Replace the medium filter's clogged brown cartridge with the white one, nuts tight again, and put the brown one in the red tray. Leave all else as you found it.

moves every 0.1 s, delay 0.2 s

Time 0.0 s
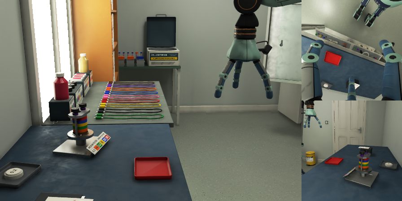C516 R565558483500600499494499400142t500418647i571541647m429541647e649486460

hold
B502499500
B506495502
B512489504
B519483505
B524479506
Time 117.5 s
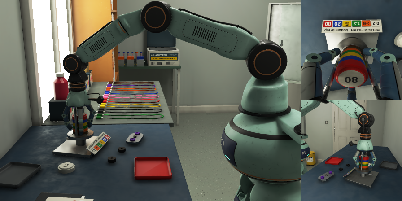C516 R431611549500600500431500427065t500459646i535520647m465520646e506507532

Rt500505500
Rt500505500i495497500m504498500
Rt500505500m504498500
Rt500505500i496497500m504498500
Rt500501500i498499500m501499500
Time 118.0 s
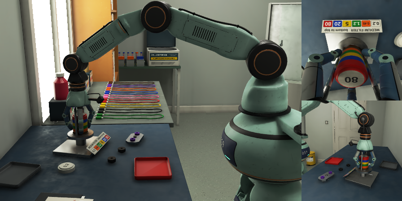C516 R431611549500600500431500427057t500464647i532518647m468518646e506506532

Rt500506498i492495497m507495498
Rt500511496i486492494m514492495
Rt500514495i482490493m517490493
hold
R500497500
R500493500
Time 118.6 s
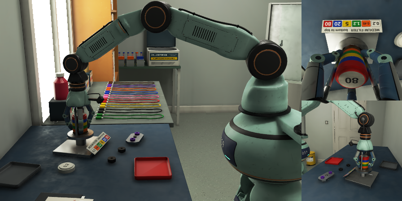C516 R431611549500600500431500427050t500468646i529517646m471517646e506507532

R500482500
R500471500
R501464500
R501460500
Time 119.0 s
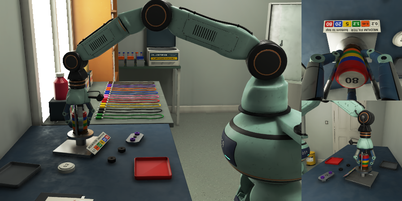C516 R431609549500600500431500427050t500468646i529517646m471517646e507504532

R500459500
R500460499
R500467493
R500475485
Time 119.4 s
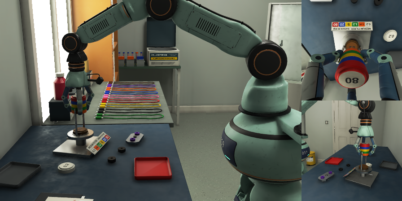C516 R431591549500600500431500427050t500468646i529517646m471517646e511496531

R499488470
R498499458
R497507452
R498512451
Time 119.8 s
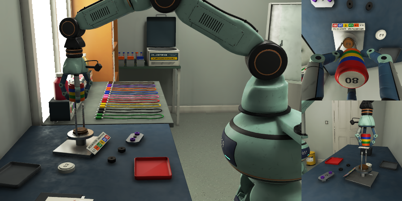C516 R431580541500600500431500427050t500468646i529517646m471517646e513491527

R498518453
R498523456
R498529459
R498532463
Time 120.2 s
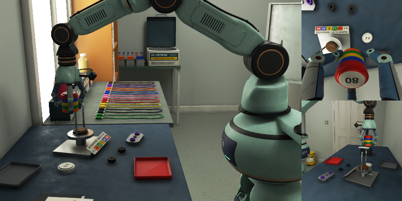C516 R430585521500600501431501427050t500468646i529517646m471517646e511492517

R498531471m517492494
R499529479
R499524488
R500518495
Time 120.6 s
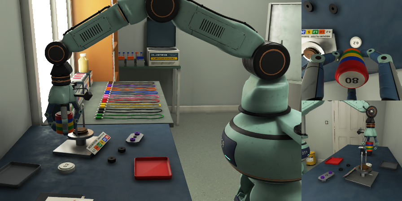C516 R429598505501600500431501427050t500468646i529517646m471517646e508499509

R500510499
R500505500
hold
hold
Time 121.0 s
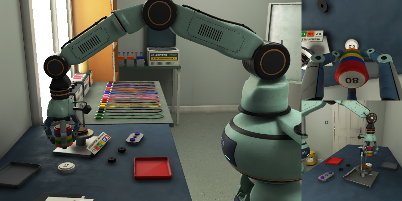C516 R428606501500600500431500427050t500468646i529517646m471517646e506504507

hold
hold
R500500500
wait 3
R501502500
R501507500
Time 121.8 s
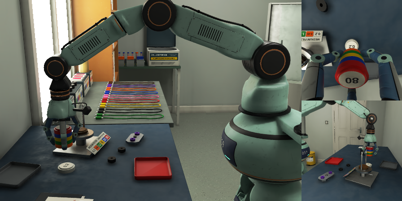C516 R428607501500600500431500427050t500468646i529517646m471517646e505504507

R501517500
R501525500500500501500
R501527500
R501524500
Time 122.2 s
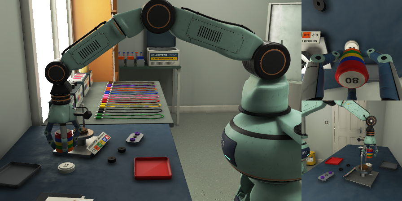C516 R429612501500600500431500427050t500468646i529517646m471517646e505506507

R500520500
R500515500
R500512500
R500510500
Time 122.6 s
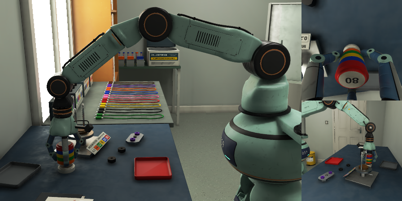C516 R429622501500600500431500427050t500468646i529517646m471517646e503512507

R500507500
hold
R500500500
hold
